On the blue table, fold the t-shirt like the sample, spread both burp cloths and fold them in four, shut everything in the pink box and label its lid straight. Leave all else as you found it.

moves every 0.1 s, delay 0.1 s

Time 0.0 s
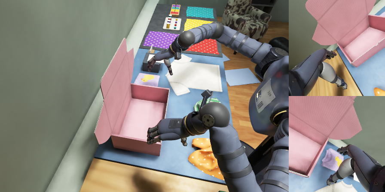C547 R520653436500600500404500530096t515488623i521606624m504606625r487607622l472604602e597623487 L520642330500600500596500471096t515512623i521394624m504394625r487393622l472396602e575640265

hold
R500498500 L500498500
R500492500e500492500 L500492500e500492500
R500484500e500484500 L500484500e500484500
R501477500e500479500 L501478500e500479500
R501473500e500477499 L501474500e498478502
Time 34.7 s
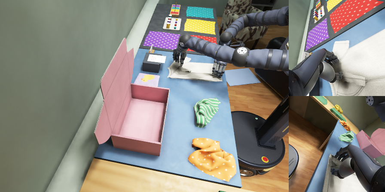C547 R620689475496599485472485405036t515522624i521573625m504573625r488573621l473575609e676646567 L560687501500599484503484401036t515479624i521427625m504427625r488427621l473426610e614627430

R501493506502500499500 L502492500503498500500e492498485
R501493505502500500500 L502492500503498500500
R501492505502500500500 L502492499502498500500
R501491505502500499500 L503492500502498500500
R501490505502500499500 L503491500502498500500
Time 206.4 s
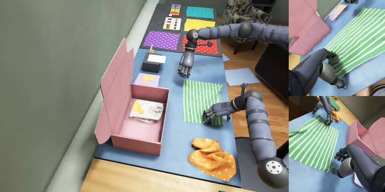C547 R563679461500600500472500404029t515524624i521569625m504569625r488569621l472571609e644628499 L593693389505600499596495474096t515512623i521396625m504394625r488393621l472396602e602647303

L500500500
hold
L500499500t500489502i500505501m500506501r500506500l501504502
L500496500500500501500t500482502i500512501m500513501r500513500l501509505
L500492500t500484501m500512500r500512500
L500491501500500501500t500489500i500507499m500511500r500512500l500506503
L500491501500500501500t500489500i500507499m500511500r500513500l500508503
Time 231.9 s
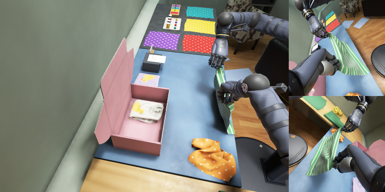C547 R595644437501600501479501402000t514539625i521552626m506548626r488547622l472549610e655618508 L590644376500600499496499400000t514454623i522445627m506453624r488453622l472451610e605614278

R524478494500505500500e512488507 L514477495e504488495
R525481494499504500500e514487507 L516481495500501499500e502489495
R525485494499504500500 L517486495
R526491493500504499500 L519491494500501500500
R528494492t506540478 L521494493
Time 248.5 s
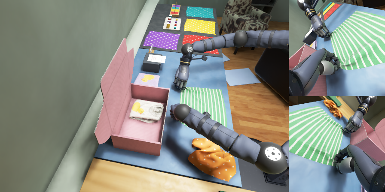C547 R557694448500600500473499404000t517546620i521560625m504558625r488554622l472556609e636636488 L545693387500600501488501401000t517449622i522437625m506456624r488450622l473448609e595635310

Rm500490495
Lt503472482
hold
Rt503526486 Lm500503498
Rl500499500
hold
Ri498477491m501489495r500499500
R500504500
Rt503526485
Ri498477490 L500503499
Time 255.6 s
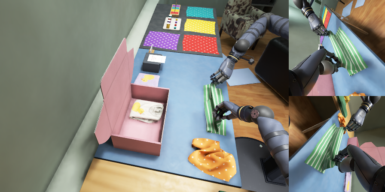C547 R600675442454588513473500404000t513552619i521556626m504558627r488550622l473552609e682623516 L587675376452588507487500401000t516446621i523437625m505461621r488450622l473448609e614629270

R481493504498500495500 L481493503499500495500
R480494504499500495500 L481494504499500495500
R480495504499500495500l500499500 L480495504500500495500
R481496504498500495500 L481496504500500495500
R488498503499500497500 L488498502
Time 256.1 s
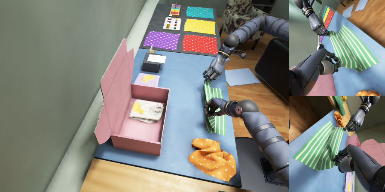C547 R590672444462592511473500404000t513552619i521556626m504558627r488550622l472551609e673624514 L576672378461592506487500401000t516446621i523437625m505461621r488450622l473448609e609625275

L496499501
hold
hold
hold
hold
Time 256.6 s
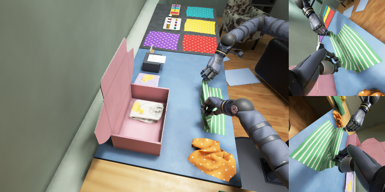C547 R588672444464593510473500404000t513552619i521556626m504558627r488550622l472551609e670624513 L574671379463593505487500401000t516446621i523437625m505461621r488450622l473448609e607624276

L500501500
L500501499
hold
hold
hold
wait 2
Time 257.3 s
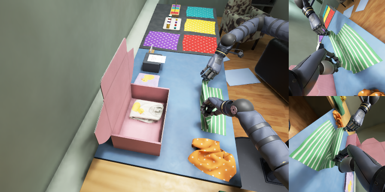C547 R588672444464593510473500404000t513552619i521556626m504558627r488550622l472551609e670624513 L574672379463593505487500401000t516446621i523437625m505461621r488450622l473448609e607624276

hold
R507503498501500502500 L508504499500500502500
R515507497501500504500 L516507497500500505500
R519509496501500506500 L519509496500500506500
R519509496502500507500 L519509496501500506500
R518511496502500506500 L518510497501500506500
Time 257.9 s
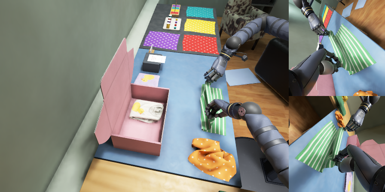C547 R593675443457590512473500404000t513552619i521556626m504558627r488550622l472551609e675624514 L580675377456590505487500401000t516446621i523437625m505461621r488450622l473448609e610626274

R516512496501500506500 L516511497501500506500
R516512496501500506500 L516512496501500507500
R517512497502500506500t506523487 L517512497501500507500
R516512497502500507500 L517512497501500507500
R515513496502500507500 L515513497501500507500
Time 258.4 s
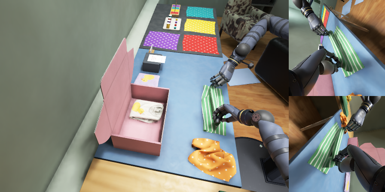C547 R602681441447584515473500404000t513552619i521556626m504559627r488550622l472551609e684625516 L589681376446584507487500401000t516446621i523437625m505461621r488450622l473448609e615632270

R514514496502500507500r500499500 L514514497501500507500
R513515497502500507500 L513515497501500507500
R512516498502500506500 L513516497501500506500
R511515498502500505500t506522486 L511515498500500506500e510512498
R507510498501500503500 L507510499e505507500
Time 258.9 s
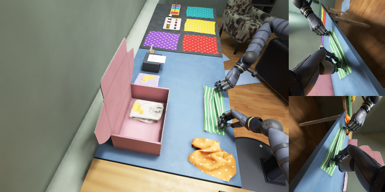C547 R609689440437576518473500404000t513552619i521556626m504559627r488549622l472551609e690629515 L596689374436576508487500401000t516446621i523437625m505461621r488450622l473448609e622641268

L503504500500500501500e502503500
L500500500
hold
Lt503475484
R501499500t505512493i499486493m500490494r499505500l499505501 L500499500t502487491i498514495m500495501r500496500l499496500
R502497500500500501500t503491502i499500498m500500497r499513500l499509501 L501498499t500509501i498504499m499486503r500489500l499491500
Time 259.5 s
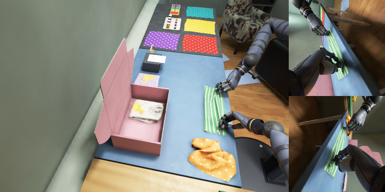C547 R610690439436575518473500404000t513552619i521557626m504559627r488549622l472551609e692630515 L597690374434575508487500401000t516446621i523437625m505461621r488450622l473448609e624643267

R502496501t502476505i499509499m500507498r500517500l500517500 L502496499501500500500t499523503i499497500m499477504r500486500l500485500
R503497501t502472506i499510500m500508499r501512500l500513500 L502496499t499528504i499496501m499479505r500491499l500490500
R504496501t502476504i500509500r501507500l501507499 L503496498t498526503i499495500m500487502r500492500l500492500
R505496501t500492501i500504500m500503500r500503500l501504499 L504496497t499511501i500498500m500492501l500495500
R506496500t500499500 L505496497t500501500
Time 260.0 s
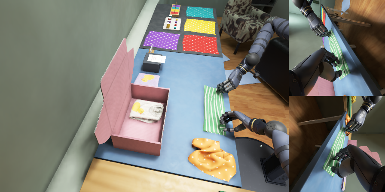C547 R612688440436574518473500404028t516524624i521568625m504568626r488567622l472568609e693629516 L598688373434575509487500401025t515475624i521433625m504438625r488435621l472433609e624642267

R506496500t499502500 L505496497
R506496501500500499500i500499500 L505495497500500499500r500499500
R505495501499500498500t500501500 L504496497
R505495501499499498500 L504496497499500498500
R505497501500500498500 L504496497
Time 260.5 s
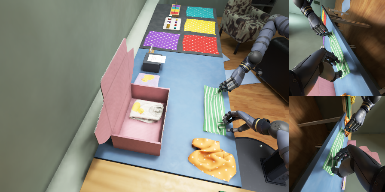C547 R615686440437576517473500404027t515526624i521567625m504568625r488568622l473570609e695626516 L601686372435575509487501401026t515474624i521432625m504433626r488432622l472430609e625640265

R503498501 L503498498500500499500
R501499500
hold
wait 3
L501499501
hold
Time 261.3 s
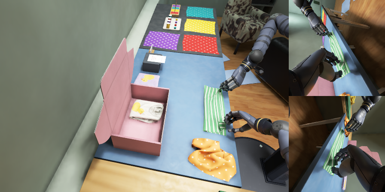C547 R616685440438576518473500404026t515526624i521567625m504568625r488568622l473570609e696624516 L602685371436576509487500401026t515474624i521432625m504433626r488432622l472430609e626639264

hold
hold
R498495501498500494500 L498495499499500494500
R497491502496500488500 L496491499498500488500
R496489502496499486500 L495489500498500485500
R496490502496499486500 L496489500498500485500
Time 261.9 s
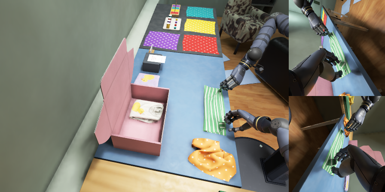C547 R616683440445582515473500404026t515526624i521567625m504568625r488568622l473570609e695622517 L602683371443582508487500401026t515474624i521432625m504433626r488432622l472430609e623636265

R497489501496500486500 L496489500498500486500
R498489501496500486500 L496489499498500486500
R497489501496500485500 L496489499498500485500
R496490501496500486500 L497490500498500486500
R498494500497500492500 L498494500499500491500
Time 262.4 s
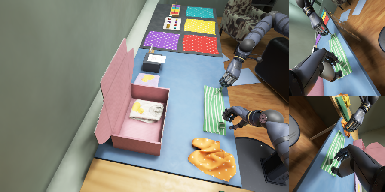C547 R615678441468594509474500403026t515526624i521567625m504568625r488568622l473570609e689621517 L600678371467594504487500401026t515474624i521432625m504433626r488432622l472430609e617627266

hold
R501499500
L501500500
Ri500501501
Rt515506500i501512502m500505502r500501500
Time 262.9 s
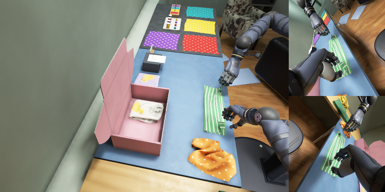C547 R614676441475597506474499403026t515526624i521567625m504568625r488568622l473570609e687621517 L600676371475597504487500401026t515474624i521432625m504433626r488432622l472430609e616626267

Rt539523492i502536498m500526504r499512502l498504500
Rt549542477i504556485m500557496r497541499l494517499
Rt534556462i504555476m500569482r496557489l490536490
Rt502558456i503538476m501555473r496559474l490542480
Rt487538471i502517486m501528479l494532479
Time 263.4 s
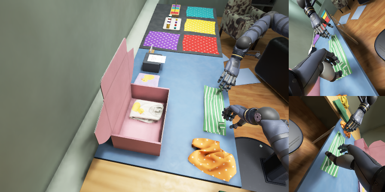C547 R614677441475597506474499403043t568566603i525624614m504625623r485608621l467590607e687621517 L600676371475597503487500401026t515474624i521432625m504433626r488432622l472430609e616626267

Rt489515489i501504496m500507493r500510492l499510492
Rt495501502i501496504m500491508r501499501l500503498
Rt496492510i502490509m500447524r501476516l500493506
Rt490486515i502479516m501402500r504424512l506458515
Rt481481515i501476516m501407457r507402472l514424494
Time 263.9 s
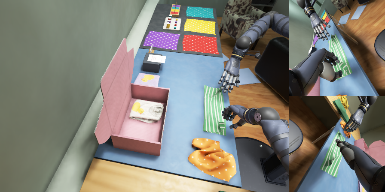C547 R614677441475597506474499403019t557600579i527636605m504633618r483634608l461617591e687621517 L600676371475597503487500401026t515474624i521432625m504433626r488432622l472430609e616626267

Rt479485510m500447441r506430440l515431461
Rt485492503i500490505m500487462l517467454
Rt494496500m500499488l505495471
Rt499497501m500500494l499501490
R499500502500501499500m500501495r500500498 L500500499
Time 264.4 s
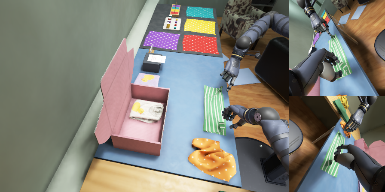C547 R614677441475597506474499404000t533581594i529611621m505539568r490537561l478536559e687621517 L600676371475597503487500401026t515474624i521432625m504433626r488432622l472430609e616626267

R496500511500505495500t500498501l500501498 L498497496499500498500
R492501520499508492500 L495494492499500496500
R490502523499510491500 L493492489500500496500e505488492
R491502521499511490500 L493491488500500496500
R493502518499511490500 L494492487499500496500
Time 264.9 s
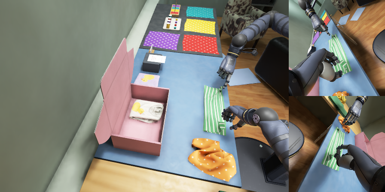C547 R612677448485599507464502407000t533578595i529610622m505540564r490537559l478538554e687621517 L599674368479598503487500401026t515474624i521432625m504433626r488432622l472430609e617623265

R494504515499510490500 L494492486499500496500
R496505510499509492500 L493492484499500496500
R498506506499507494500 L492492483499500495500
R500508503500504496500e497499500 L492491482499500495500
R501510501 L492491481499500494500
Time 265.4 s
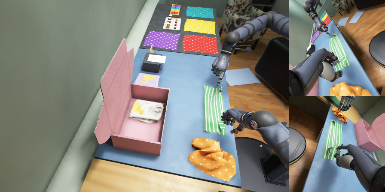C547 R610680455503600506449507414000t533578595i529610622m505540564r490537559l478538554e685621516 L595670360487599501487500401026t515474624i521432625m504433626r488432622l472430609e621619261

R501513500 L491492478499499494500
R502516500 L491492477499500495500
R503517500 L491491475499500495500
R504517500 L491491476499500495500
R503511499 L494495485500500496500
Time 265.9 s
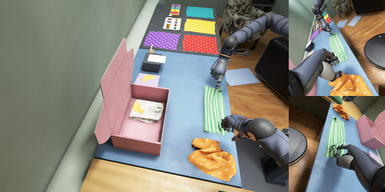C547 R611687456504600506448508415000t533578595i529610622m505540564r490537559l478538554e684623516 L591665348497600500487500401026t515474624i521432625m504433626r488432622l472430609e627616256

hold
hold
hold
R504501501 L500500500
R508502502
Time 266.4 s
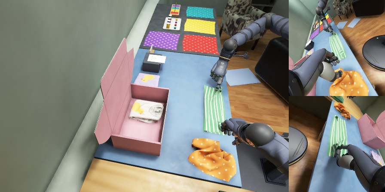C547 R611690455504600506448508415000t533578595i529610622m505540564r490537559l478538554e684623516 L590664344500600500487500401026t515474624i521433625m504433626r488432622l472430609e628616255

R510503502
R509502502499500501500
R509502503
R510502503
R509502503
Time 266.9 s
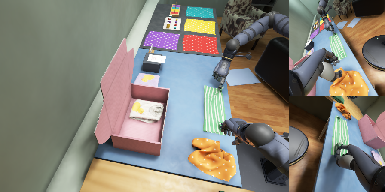C547 R616691456503600506448507415000t533578595i529610622m505540564r490537559l478538554e689621517 L589664344500600500487500401026t515474624i521433625m504433626r488432622l472430609e628616255

R509501503
R509501503
R509501503
R509501503
R509501503
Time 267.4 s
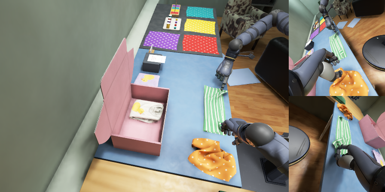C547 R621692458503600506448507415000t533578595i529610622m505540564r490537559l478538554e694619517 L590664344500600500487500401026t515474624i521433625m504433626r488432622l472430609e628616255

hold
R502500500
hold
hold
hold
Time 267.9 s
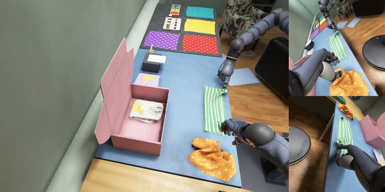C547 R623692459503600506448507415000t533578595i529610622m505540564r490537559l478538554e696618517 L589664344500600500487500401026t515474624i521433625m504433626r488432622l472430609e628616255

hold
hold
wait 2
R498493501
R496486502
R495485503
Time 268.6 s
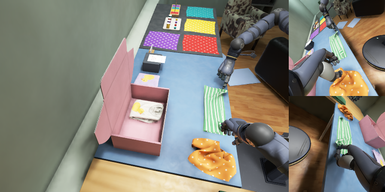C547 R623690459503600506448507415000t533578595i529610622m505540564r490537559l478538554e696617517 L589664344500600500487500401026t515474624i521433625m504433626r488432622l472430609e628616255

R494488501
R492492497
R489495493
R490498491
R492500489
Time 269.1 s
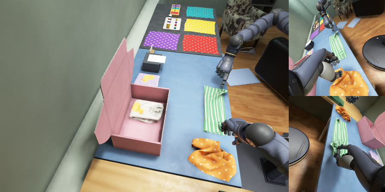C547 R618685458503600506448507415000t533578595i529610622m505540564r490537559l478538554e693618517 L590664344500600500487500401026t515474624i521433625m504433626r488432622l472430609e628616255

R496505489
R500511491
R503514492
R503512492500500500500
R502508490
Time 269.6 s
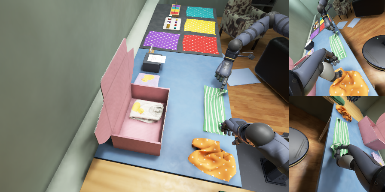C547 R617690453504600506448507415000t533578595i529610622m505540564r490537559l478538554e689622517 L590664344500600500487500401026t515474624i521433625m504433626r488432622l472430609e628616255

R501505487
R501503485
R500501484
R499500484
R498500485e488503498
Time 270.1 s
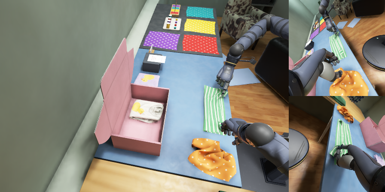C547 R618692445504600506448507415000t533578595i529610622m505540564r490537559l478538554e685625516 L590664344500600500487500401026t515474624i521433625m504433626r488432622l472430609e628616255

R498500486e487505496
R498500486e488506496
R498500485
R497500485
R497500485
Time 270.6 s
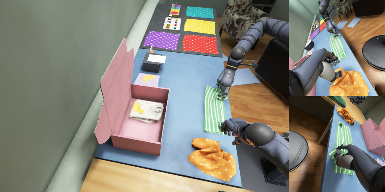C547 R617692437504600506448507415000t533578595i529610622m505540564r490537559l478538554e679628514 L590664344500600500487500401026t515474624i521433625m504433626r488432622l472430609e628616255

R497500485
R497500485
R497500486
R498500492
hold
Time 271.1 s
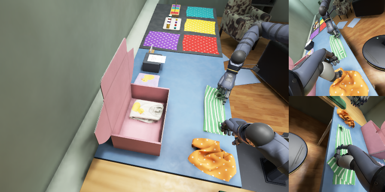C547 R615692429504600506448507415000t533578595i529610622m505540564r490537559l478538554e672633511 L589664344500600500487500401026t515474624i521433625m504433626r488432622l472430609e628616255

hold
R500488500
R500477499
R500473499
R500473500
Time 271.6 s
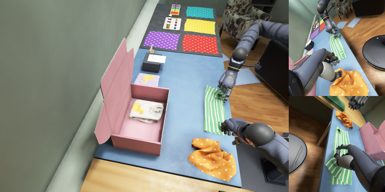C547 R615686429503600506448507415000t533578595i529610622m505540564r490537559l478538554e671631511 L589664344500600500487500401026t515474624i521433625m504433626r488432622l472430609e628616255

R500473501
R500475501
R501485500
hold
R500500499
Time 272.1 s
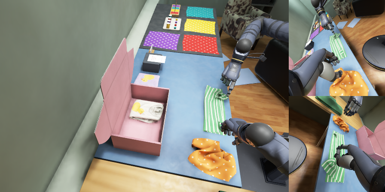C547 R615675429503600506448507415000t533578595i529610622m505540564r490537559l478538554e670627513 L590664344500600500487500401026t515474624i521433625m504433626r488432622l472430609e628616255

hold
hold
Rt500493508i499499501m500499505r500500501
Rt497473523i496498501m500500522r500496511l501497505
Rt490439531i494497502m499526553r499510546l502497526
Rt485425521i494497502m499559554r497547561l498520549
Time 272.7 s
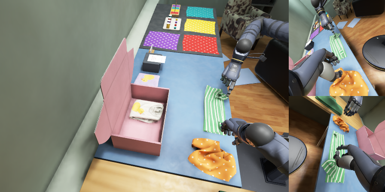C547 R615675429504600506448507415000t532570605i527609622m505538572r490536562l478537556e670627512 L590664344500600500487500401026t515474624i521433625m504433626r488432622l472430609e628616255

Rt486441506m499557534r498565547l493560544
Rt491465496m500536508r499558516l493566520
Rm500518499l498541498
Rm500510499r500512497l500513495
Rl500507496
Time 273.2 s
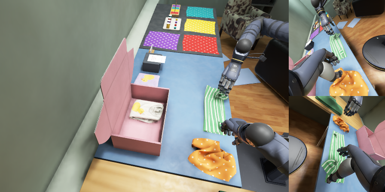C547 R615675429504600506448507415096t516490624i521605624m504600626r488602623l472597606e670627512 L589664344500600500487500401026t515474624i521433625m504433626r488432622l472430609e628616255

R499499502500503500500t500512501i500492501m500488500r500494499l500495503 L499500502500497500500t500498500m500501500r500501500l500501500
R497499505500507500500t500516501i500488501r500488500l500495503 L497501505500493500500t500492498i500503499m500503499
R496499508500509501500t500514500i500490500m500488500r500488500l500494503 L496502507499490500500t500498500i500501500m500501500
R496499508499510501500t500512500i500494498m500488500r500488500l500491503 L496503508499489501500t500502501m500499500
R496499507499511501500t500514500i500492499m500488500r500488500l500490502 L496503508500489501500t500504501
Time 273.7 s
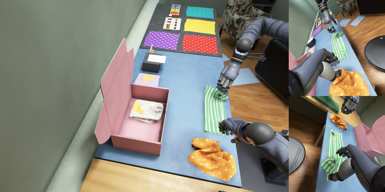C547 R614674431504600505441507420075t515503624i521593626m504593625r488595621l472595607e672626513 L588665345500600500496500400019t515469623i521434625m504435625r488433622l472431609e628616256

R496499507499511501500t500514500i500488500m500488500r500488500l500490502 L496503508501490500500m500499500
R495499507499511501500t500511500i500487500m500488500r500488500l500487500 L496504508500490500500
R495500507500510501500t500509500i500488500m500488500r500488500l500488500 L496504509500489500500
R495500507500510501500t500508500i500488500m500489500r500488500l500489500 L496503509500489500500
R495500507499511501500t500503500i500489500m500495500r500495500l500495500 L496504509500489500500
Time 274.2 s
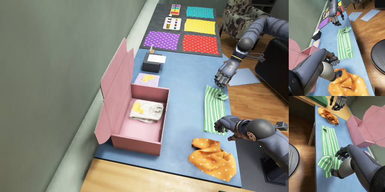C547 R611674435503600503426504433039t515521624i521577625m504573625r488575622l472576609e675626514 L586667350500600500516500401024t515473624i521433625m504433625r488433622l472431609e626617257

R495500507499511501500t500502500i500495500m500497500r500495500l500495500 L496504509500489501500e495498503
R495500506500510501500t499500500i500499500m499500500 L496504509500489501500
R495500506500510501500t500508498i500496499m500497499 L495504509500489500500
R494500506499511502500t500502500i500498500m500499500 L495505509500489500500
R494500506499511501500t501508498i500495499m500498499 L496504509500489501500
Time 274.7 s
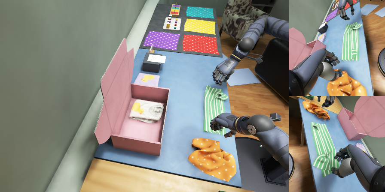C547 R608674438502600502414502449025t515526624i521567625m504567625r488567622l472569609e677626514 L583669355500600499537499407025t515473624i521433625m504433625r488433622l472431609e623617259

R494500505500510501500t500498501i500501501m500501501 L497504509500490501500
R494500505500510501500 L496505509500490500500
R494500504500510500500 L495506510500489500500
R494501505500510500500i500501500 L495505510500489500500
R493502505500510500500e495501499 L496505510500489500500
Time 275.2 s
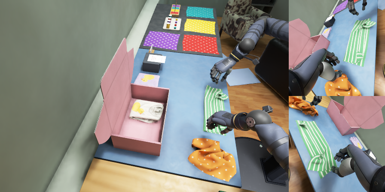C547 R605674441500600500405500467024t515528624i521566626m504567626r488567622l472569609e676627514 L581672360500600499555500416025t515473624i521433625m504433625r488433622l472431609e618620263

R493503505500510500500e493501498 L496506510500489500500
R493503504500510500500 L496506510500489501500
R493503504500511500500 L496506510500489501500
R493503504500511500500 L496506511500489500500
R493504505500510500500 L496507511500489500500
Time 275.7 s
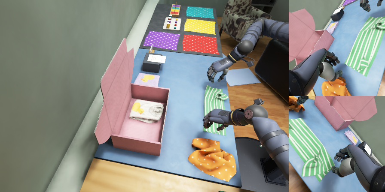C547 R601676443500600500401500486024t515527624i521566626m504567626r488567622l472569609e673629513 L579675365500600500571500430025t515473624i521433625m504433625r488433622l472431609e613624269

R492505504501510500500 L496507511500490500500
R492505504501510500500 L496507511500490500500
R493505504500510500500 L496508511500489501500
R493505504500510501500 L497508511500489501500e490507517
R492506503500510501500 L497507511500489500500
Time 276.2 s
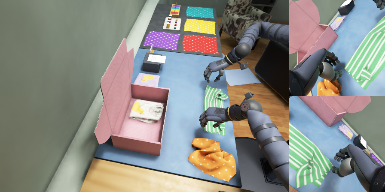C547 R597678446501600500400501506024t515527624i521566626m504567626r488567622l472569609e669633511 L576679371500600500584500445025t515473624i521433625m504433625r488433622l472431609e608629277

R494505502500508500500 L497505509500492500500
R497502502
L500501501
hold
hold
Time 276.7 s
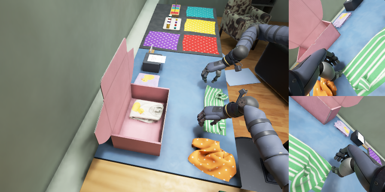C547 R594680447500600500401500517024t515527624i521566626m504567626r488567622l472569609e667635509 L575681375500600500589500455025t515473624i521433625m504433625r488433622l472431609e605632283

R500506499 L500505500
R500512499 L500511500
R500515499 L500514500500499500500
R501515500 L500514499
R501515500 L501513500
